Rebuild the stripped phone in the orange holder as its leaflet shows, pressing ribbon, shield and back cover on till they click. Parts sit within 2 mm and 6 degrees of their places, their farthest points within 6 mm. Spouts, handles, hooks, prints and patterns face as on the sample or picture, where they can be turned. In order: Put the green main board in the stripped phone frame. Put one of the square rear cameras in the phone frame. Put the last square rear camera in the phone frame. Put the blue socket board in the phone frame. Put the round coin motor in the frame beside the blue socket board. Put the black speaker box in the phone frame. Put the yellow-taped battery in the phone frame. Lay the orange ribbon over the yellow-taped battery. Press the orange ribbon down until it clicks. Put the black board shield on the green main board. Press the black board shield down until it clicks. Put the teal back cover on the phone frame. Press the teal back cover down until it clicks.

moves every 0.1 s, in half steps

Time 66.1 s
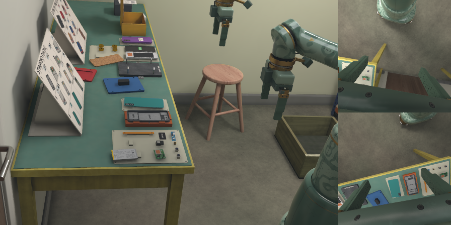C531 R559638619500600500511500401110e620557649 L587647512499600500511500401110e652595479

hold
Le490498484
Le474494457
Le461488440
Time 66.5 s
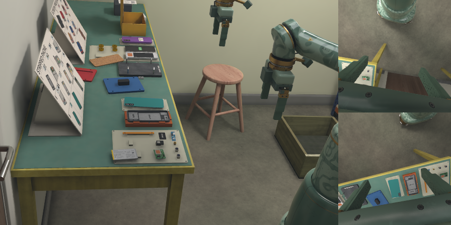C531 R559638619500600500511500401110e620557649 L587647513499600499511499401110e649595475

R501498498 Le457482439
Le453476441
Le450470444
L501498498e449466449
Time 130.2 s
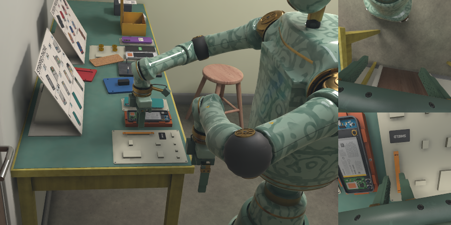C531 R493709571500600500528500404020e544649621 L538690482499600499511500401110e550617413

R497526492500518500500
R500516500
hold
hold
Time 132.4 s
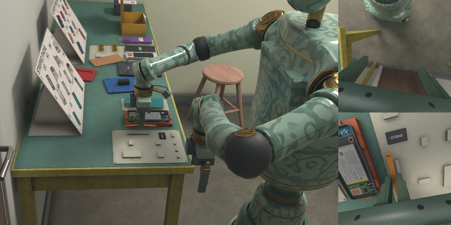C531 R494708574500600499515499401011e546648625 L538690482499600500511500401110e550617413

R536488587
R536502587501500498500
R531508574
R519514548
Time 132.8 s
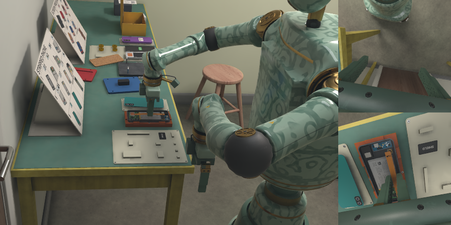C531 R502708592500600500515500401011e556643638 L538690482499600500511500401110e550617413

R510520522
R505514507
R502504501
hold
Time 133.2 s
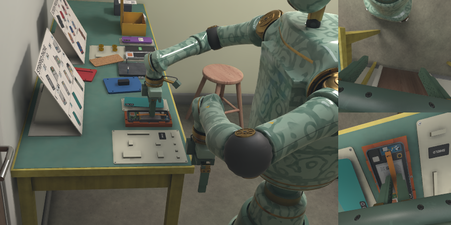C531 R503711595500600500515500401011e559643640 L538690482499600499511500401110e550617413

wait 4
R500500497
hold
hold
hold
R500502500
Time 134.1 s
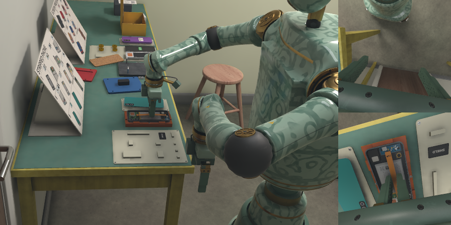C531 R503711594500600500515500401011e558643639 L538690482499600499511500401110e550617413

R500506500
R502508501
R502506501500498500504
hold
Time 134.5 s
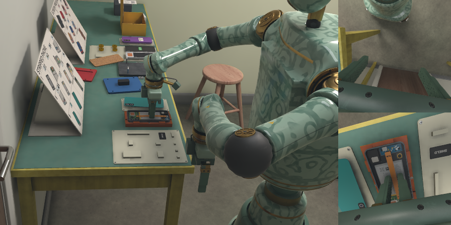C531 R503712595501600500515500401015e558644639 L538690482499600499511500401110e550617413

hold
R501500498
hold
R500500500
hold
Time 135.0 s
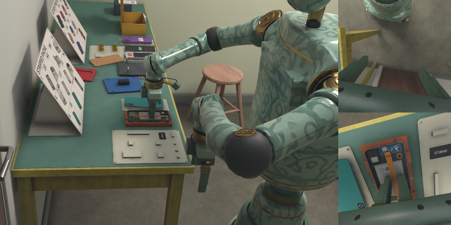C531 R503712594501600500515500401015e558644639 L538690482499600499511500401110e550617413

hold
R500494500
R502490501500502500485
hold
hold
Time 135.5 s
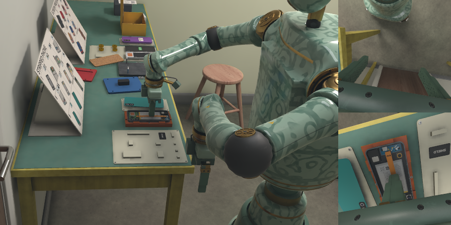C531 R503711595501600500515500401000e558644639 L538690482499600499511500401110e550617413

R501498498
R501500498
R500504500
R500508500
R500510500
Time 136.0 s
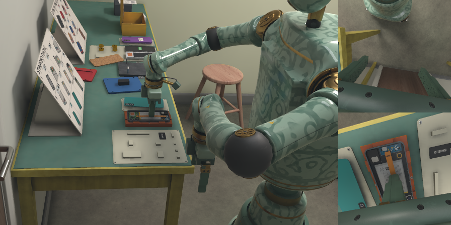C531 R503712595501600500515500401000e558644639 L538690482499600499511500401110e550617413

R500512500
R502516501
R502520501
R502526501
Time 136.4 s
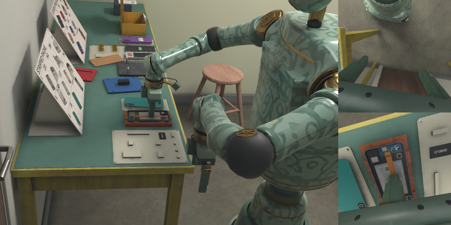C531 R503712594500600500515500401000e558644639 L539689482499600500511500401110e550617413

R502530501
hold
hold
R502518501
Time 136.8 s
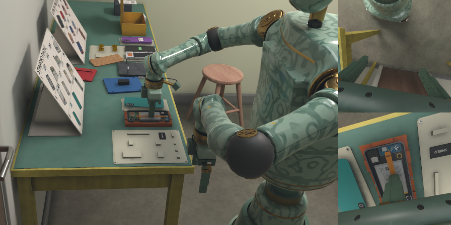C531 R503712594500600500515500401000e558644639 L539689481499600500511500401110e550617413

R503502500500496500500
R506482490500480500500
R512462476500458500534
R520466464500434500500
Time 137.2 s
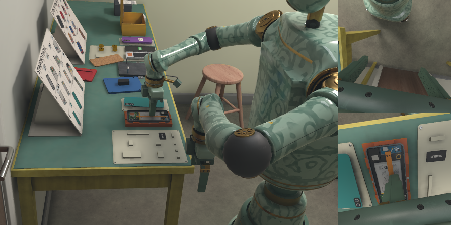C531 R504708592500600500530500405000e558643639 L538690482499600499511500401110e550617413

R524486454500414500500
R523498451500406500500
R523500451500406500500
R525500450500406500500
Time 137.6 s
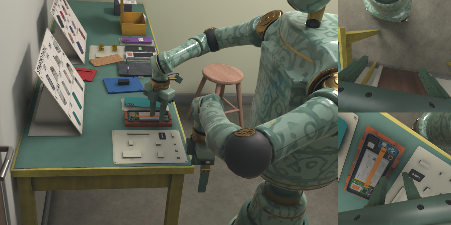C531 R509707582500600500583500444034e556645637 L538690482499600499511500401110e550617413

R525502450500406500500
R522510456500414500500
R520520462500426500500e497528476
R512526476500454500500e501528480
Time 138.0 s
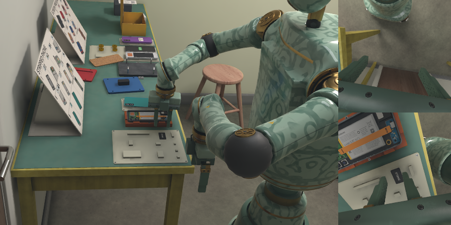C531 R513709572500600500600500506034e554650632 L538689482499600499511500401110e550617413

R505526491500482500500
R501518498
hold
hold
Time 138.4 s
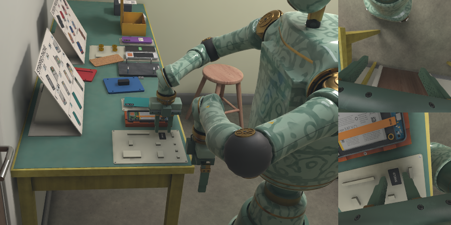C531 R514713571500600500599500514034e555652631 L538689482499600499511500401110e550617413

hold
R500508500
R500518500
R500520500501500498500
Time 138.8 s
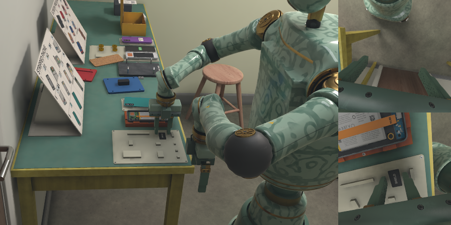C531 R514715571500600500599500514034e555653630 L538690482499600499511500401110e550617413

R502516501
R502510501
hold
hold
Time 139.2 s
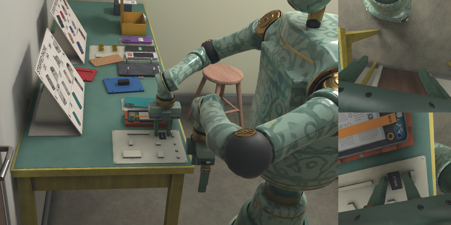C531 R514717571501600501599499514034e555654630 L538689482499600499511500401110e550617413

R501500498500500500488
hold
hold
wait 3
R500486500
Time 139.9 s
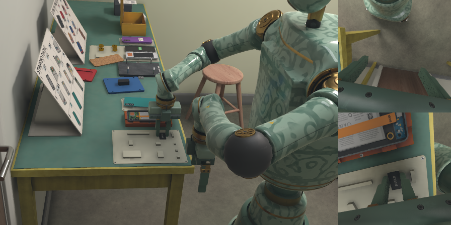C531 R514717571501600501599499514024e555654630 L538690482499600499511500401110e550617413

R497470503
R484454515499500502500
R467448529499500504500
R445464548499500504500
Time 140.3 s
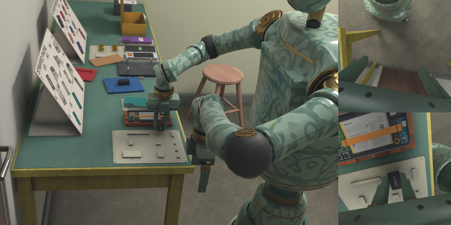C531 R510709574499600500599501514024e554649632 L538690482499600499511500401110e550617413

R428484562499498504500
R422496570499498507500
R423500568501500508500
R427504564499500507500
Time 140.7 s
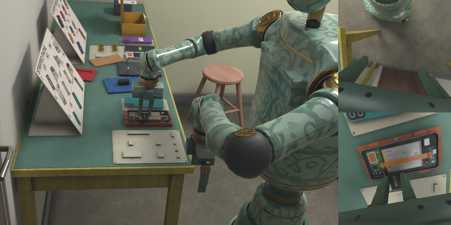C531 R494707588495600500599505514024e553646634 L538690482499600499511500401110e550617413

R435506555499498507500
R459514536
R480520517
R495514503500500503500
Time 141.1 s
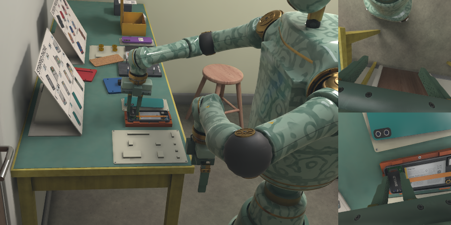C531 R484710597492600499599508515024e552647632 L538690482499600499511500401110e550617413

R500504500
R502500501
hold
hold
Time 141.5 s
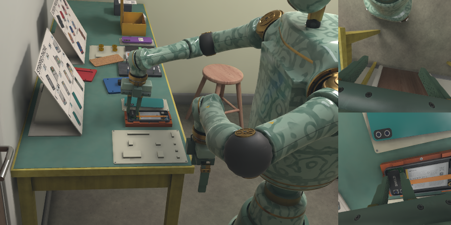C531 R484711597491600499598509515024e552647632 L538690482499600499511500401110e550617413

R501504498
R500506500
R502508501
R502506501501500498504
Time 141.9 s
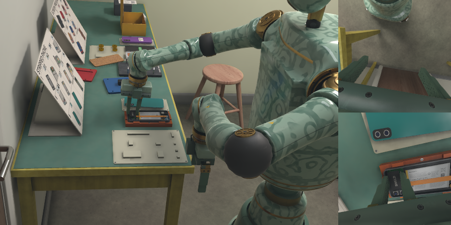C531 R484712597491600499598509515024e552648632 L538690482499600499511500401110e550617413

hold
hold
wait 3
R500498500501500496500
R500496500501500490500
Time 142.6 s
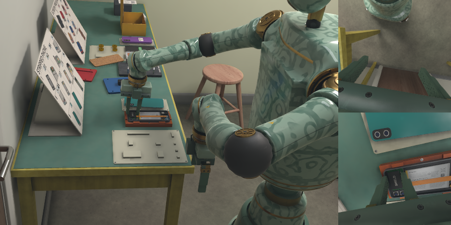C531 R484712597493600500599507515028e551648631 L538690482499600499511500401110e550617413

R501494498501502490500
R501494498501500490500
R500496500501500493500
hold
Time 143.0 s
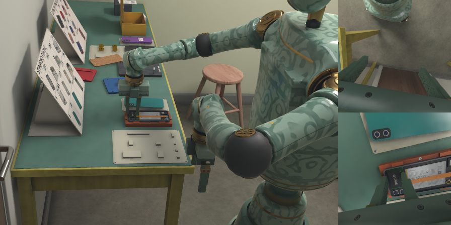C531 R484711597501600500599499515028e549647629 L538690482499600499511500401110e550617413

hold
R501498498500500500472
hold
hold
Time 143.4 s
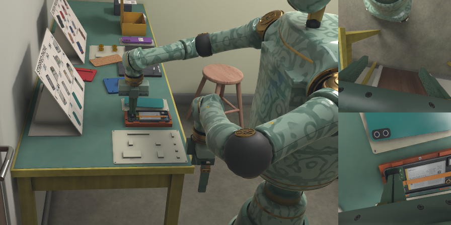C531 R484711597501600500599499515000e548647629 L538690482499600499511500401110e550617413

hold
hold
R503504497
R502508494
R501510496
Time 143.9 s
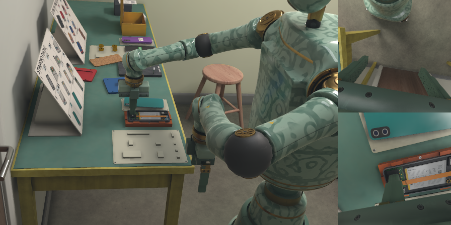C531 R484712596501600500599499515000e548648628 L538690482499600499511500401110e550617413

R501512498
R503516500
R503522500
R503526500
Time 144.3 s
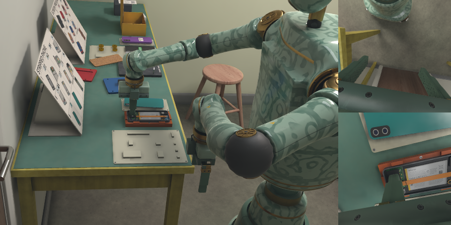C531 R484712596500600500599500515000e548648628 L539689482499600500511500401110e550617413

R503530500
hold
hold
R503534500
R501538498
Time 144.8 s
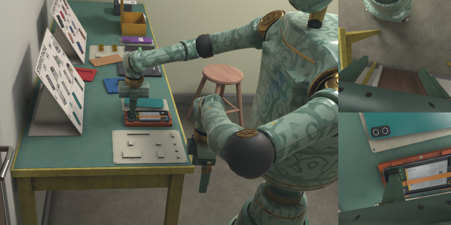C531 R484713596500600500599500515000e548648628 L539689481499600500511500401110e550617413

R501540498
hold
hold
R501526498
R502508501498504499500
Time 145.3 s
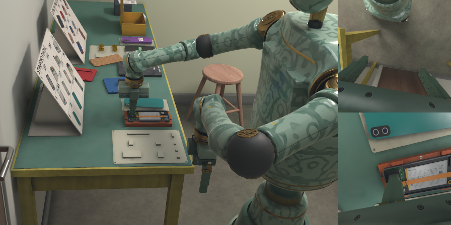C531 R484713596500600501599500515000e548648627 L539690482499600500511500401110e550617413

R505484512500520500500
R509462526500542500540
R516462543499568502540
R521484558500590500540
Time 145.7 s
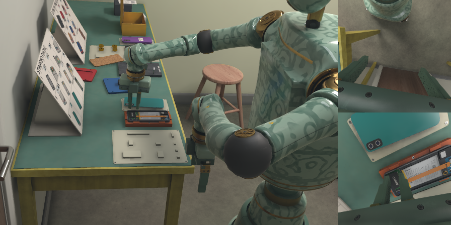C531 R486707601500600500599500484034e551645633 L538689482499600500511500401110e550617413

R522498564500598500540
R519500564500600500540
R522500564500600500511
R522500564500598500500
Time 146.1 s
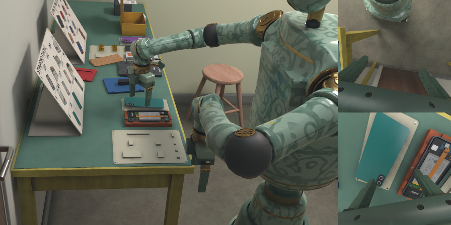C531 R490707615500600500561500421084e557640641 L538689482499600500511500401110e550617413

R520508559498592499500
R517518551498582499500
R511526533500552500500
R505530512500522500500
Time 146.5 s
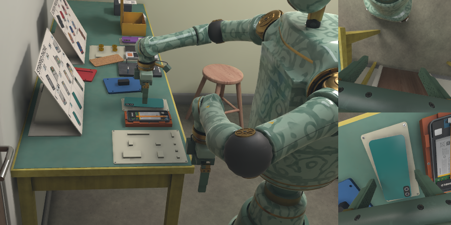C531 R494710626500600499508499400084e562638644 L538689482499600499511500401110e550617413

R502520501
hold
hold
hold
R500506500
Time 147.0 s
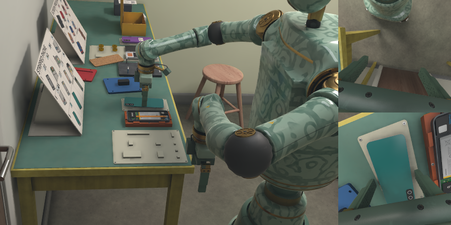C531 R494713626500600499506499400084e562639644 L538689482499600499511500401110e550617413

R500514500
R500516500502500501500
R502512501
hold
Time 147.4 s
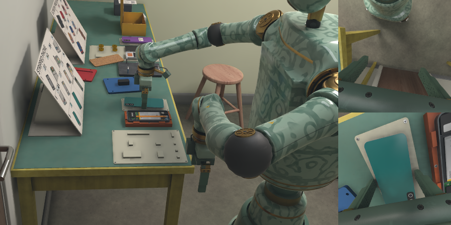C531 R494716626500600500506500400084e562641643 L538689482499600499511500401110e550617413

hold
R500500500500500500489
hold
hold
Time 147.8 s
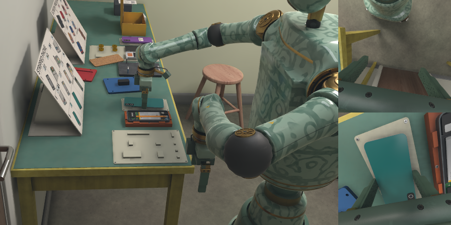C531 R494716626500600500506500400074e562641643 L538689482499600499511500401110e550617413

hold
R501498498
hold
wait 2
R500484500
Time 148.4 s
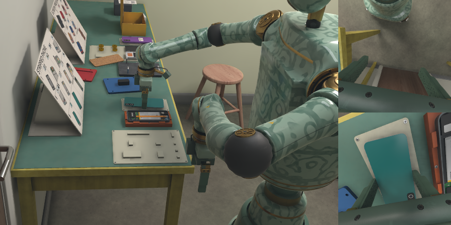C531 R494716626500600500506500400075e562641643 L538690482499600499511500401110e550617413

R501468496
R506456471500498500500
R513456442500496500500
R516472417501494498500
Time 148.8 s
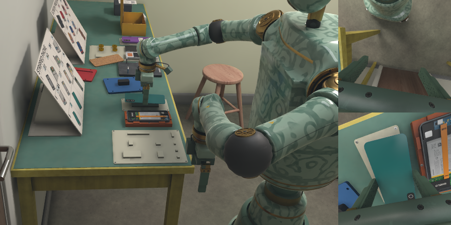C531 R495708620500600500508500400075e562638645 L538689482499600499511500401110e550617413

R518490402498492499500
R518500399498490499500
R516506411500492500500
R512514439
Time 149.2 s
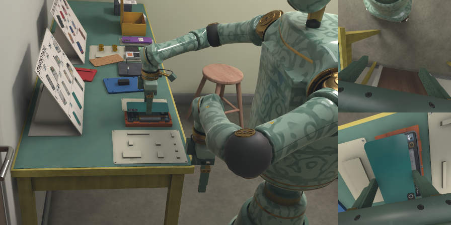C531 R499707601500600500513500401075e558641640 L538690482499600499511500401110e550617413

R508518470498498499500
R503514490
hold
hold
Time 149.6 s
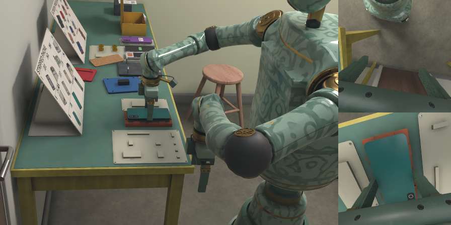C531 R500710595501600500515500401075e557643638 L538690482499600499511500401110e550617413

hold
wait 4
R502504501
R500508500
R500508500
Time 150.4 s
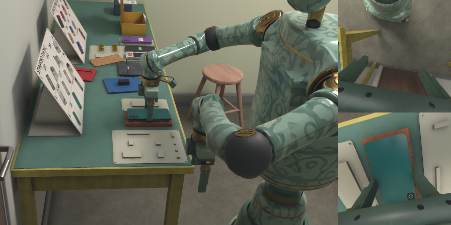C531 R500711596501600500515500401075e557644638 L538690482499600499511500401110e550617413

R500506500502500501504
hold
hold
hold
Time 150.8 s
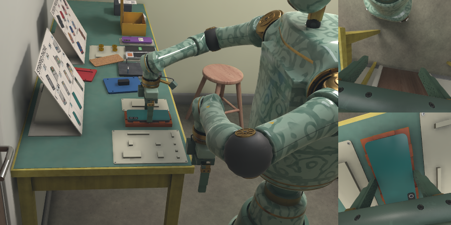C531 R500712596500600500515500401079e557644638 L538690482499600499511500401110e550617413

hold
hold
R503492500
R503486500498500499462
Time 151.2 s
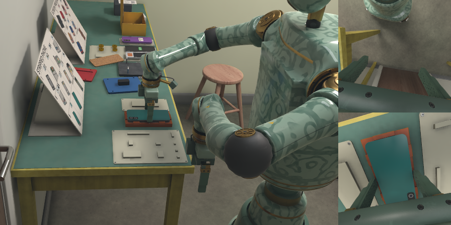C531 R500711595500600500515500401079e557644638 L538690482499600499511500401110e550617413

R500488500
R500496500500500500500
hold
hold
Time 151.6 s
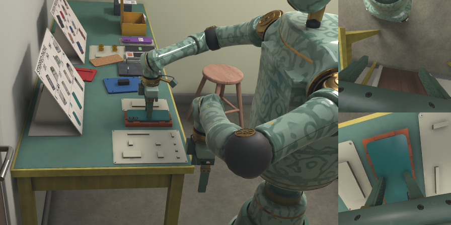C531 R500710595501600500515500401041e557643638 L538690482499600499511500401110e550617413

R500504500
R500508500
R500510500
R503512500
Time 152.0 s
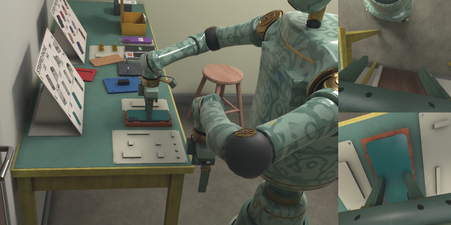C531 R500711595500600500514500401041e557644638 L539689482499600500511500401110e550617413

R503518500
R503522500
R502526501
R502530501
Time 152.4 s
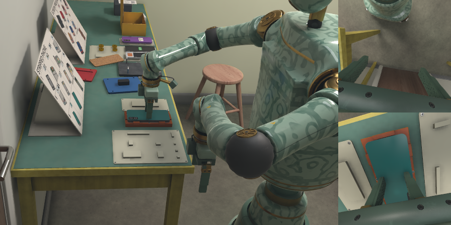C531 R500711595500600500515500401041e557644638 L539689481499600500511500401110e550617413

R503532500
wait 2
R502536501
R502540501
R502540501
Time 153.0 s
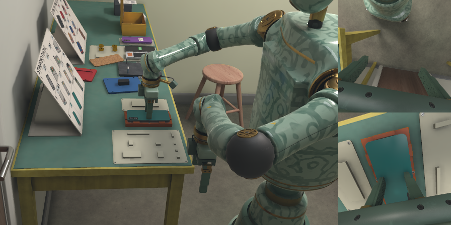C531 R500712596500600500515500401041e557644638 L539689481499600500511500401110e550617413

hold
hold
R502526501
R502510501500500500500
R502480501
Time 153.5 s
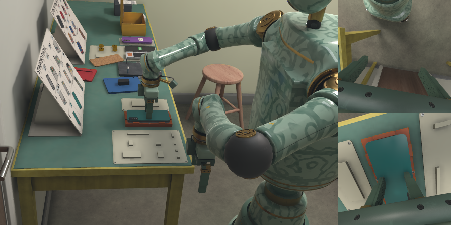C531 R500711596500600500515500401041e557644638 L538690482499600499511500401110e550617413

R504444501500500503540
R515414497500500503540
R528408495500500500540
R536416494500500500531
